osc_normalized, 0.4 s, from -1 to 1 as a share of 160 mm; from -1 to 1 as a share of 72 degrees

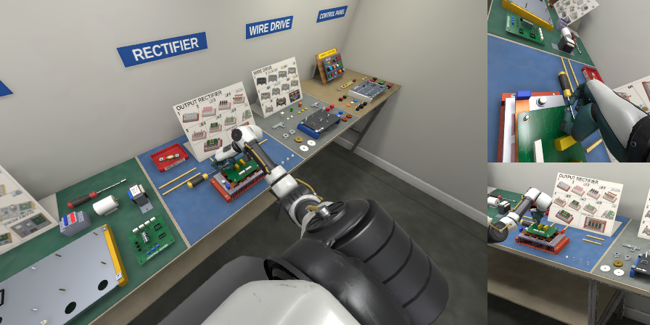R 506 -315 79, 5 7 -100, 61 78 8, 5, tips 18 33 106, 18 63 108, 6 43 73, -10 41 64, -21 39 59. Base. Head -40 48. Camera 51 -54 699, 51 -43 -74, -64 -77 0

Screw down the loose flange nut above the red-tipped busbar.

[0.001, 0.002, 0.001, -0.002, -0.001, 0.005, 1.00, 0.005, 0.011, -0.002, 0.006, -0.058, 0.005, 0.000, 0.006, 0.005, 0.000, -0.006, 0.010, 0.000, 0.000, 0.000, 0.000, 0.000, 0.000, 0.000, 0.000]
